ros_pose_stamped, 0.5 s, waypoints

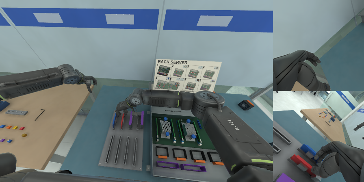R 428 124 102, 0 0 -100, 2 100 0, 16, tips 13 25 104, 20 54 105, 5 54 105, -8 34 56, -18 33 50. L 546 332 216, 0 0 -100, -100 -1 0, 58, tips 13 -4 105, 20 -75 105, 6 -74 105, -8 -34 56, -18 -33 50. Base. Camera 135 10 636, 69 5 -72, 8 -100 0
right_pose: {position: {x: 0.4282, y: 0.1244, z: 0.1019}, orientation: {x: -0.012, y: -1.000, z: 0.001, w: 0.001}}
right_gripper: {position: 0.0165}
right_thumb: {thumb_x: 0.0125, thumb_y: 0.0250, thumb_z: 0.1042}
right_index: {index_x: 0.0197, index_y: 0.0540, index_z: 0.1051}
right_middle: {middle_x: 0.0054, middle_y: 0.0541, middle_z: 0.1053}
right_ring: {ring_x: -0.0080, ring_y: 0.0338, ring_z: 0.0556}
right_little: {little_x: -0.0182, little_y: 0.0329, little_z: 0.0501}
left_pose: {position: {x: 0.5458, y: 0.3322, z: 0.2157}, orientation: {x: -0.709, y: 0.705, z: -0.003, w: 0.000}}
left_gripper: {position: 0.0576}
left_thumb: {thumb_x: 0.0126, thumb_y: -0.0041, thumb_z: 0.1046}
left_index: {index_x: 0.0201, index_y: -0.0747, index_z: 0.1054}
left_middle: {middle_x: 0.0056, middle_y: -0.0740, middle_z: 0.1047}
left_ring: {ring_x: -0.0080, ring_y: -0.0336, ring_z: 0.0556}
left_little: {little_x: -0.0182, little_y: -0.0330, little_z: 0.0498}
base: {forward: 0.0000, left: 0.0000, turn_left: 0.000}

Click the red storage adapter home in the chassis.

right_pose: {position: {x: 0.4286, y: 0.1270, z: 0.0606}, orientation: {x: -0.006, y: -1.000, z: -0.003, w: -0.001}}
right_gripper: {position: 0.0168}
right_thumb: {thumb_x: 0.0126, thumb_y: 0.0247, thumb_z: 0.1042}
right_index: {index_x: 0.0198, index_y: 0.0532, index_z: 0.1054}
right_middle: {middle_x: 0.0054, middle_y: 0.0536, middle_z: 0.1055}
right_ring: {ring_x: -0.0081, ring_y: 0.0345, ring_z: 0.0556}
right_little: {little_x: -0.0180, little_y: 0.0322, little_z: 0.0501}
left_pose: {position: {x: 0.5456, y: 0.3313, z: 0.2161}, orientation: {x: -0.709, y: 0.705, z: -0.003, w: 0.000}}
left_gripper: {position: 0.0579}
left_thumb: {thumb_x: 0.0127, thumb_y: -0.0045, thumb_z: 0.1046}
left_index: {index_x: 0.0201, index_y: -0.0748, index_z: 0.1054}
left_middle: {middle_x: 0.0055, middle_y: -0.0742, middle_z: 0.1047}
left_ring: {ring_x: -0.0080, ring_y: -0.0336, ring_z: 0.0557}
left_little: {little_x: -0.0181, little_y: -0.0330, little_z: 0.0499}
base: {forward: -0.0001, left: 0.0000, turn_left: 0.000}
